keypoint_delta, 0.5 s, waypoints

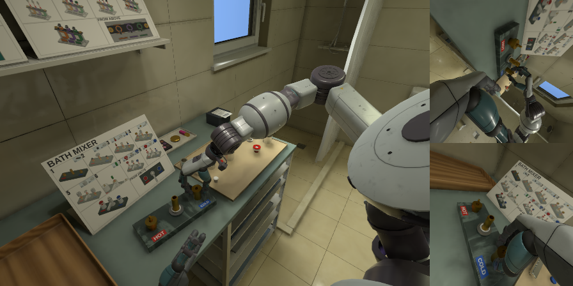R -80 623 603, 2 100 -2, -99 3 14, 29, tips 23 32 153, 34 78 154, 8 84 154. L -60 532 334, 51 -52 68, 4 -78 -63, 119, tips 21 14 152, 30 -130 154, 6 -130 154. Base. Camera 1504, -1 56 83, 100 1 0

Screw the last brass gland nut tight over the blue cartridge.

R512498514463500475492494471t498510498i499497499m501493498 L501500500t500500500 B500500500
